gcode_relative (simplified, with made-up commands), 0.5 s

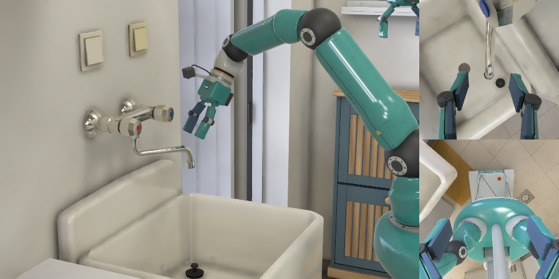R 366 14 1242, 0 0 -100, 0 -100 0, 96. L 439 552 1025, -8 51 -86, 99 17 1, 56. Camera -1189 1055 1456, 92 -30 -26, -32 -95 -1

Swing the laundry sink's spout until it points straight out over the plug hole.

T2 G91 G1 X-4.4 Y30.3 Z-54.6 A0.2 B0.5 C0.5 S56.0
